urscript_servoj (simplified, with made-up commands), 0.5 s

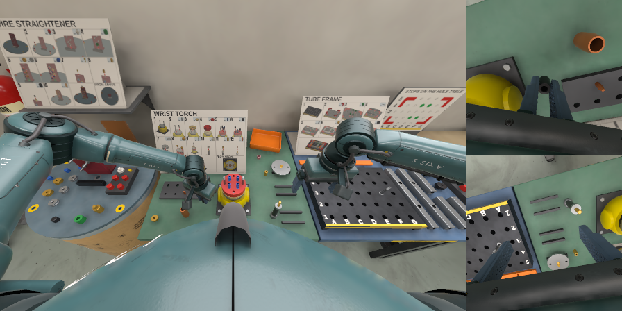R joints 70 65 -80 130 -103 88 -116, 342 -242 221, 1 0 -100, 1 100 0, 104. L joints 81 28 -122 102 -108 57 -127, 385 117 61, 0 0 -100, 47 88 0, 17. Torso joints 494. Base. Head 0 49. Camera 108 0 640, 66 0 -75, 0 -100 0
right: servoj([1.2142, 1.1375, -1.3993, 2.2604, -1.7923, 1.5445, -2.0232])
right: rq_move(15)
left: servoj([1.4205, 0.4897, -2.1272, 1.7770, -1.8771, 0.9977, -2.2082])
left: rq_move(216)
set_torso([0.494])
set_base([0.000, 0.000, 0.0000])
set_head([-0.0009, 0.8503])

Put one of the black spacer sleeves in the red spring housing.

left: servoj([1.4745, 0.5188, -2.0427, 1.8574, -1.8273, 1.1042, -1.8321])
left: rq_move(255)
set_base([0.000, 0.000, -0.0001])
set_head([-0.0020, 0.8486])
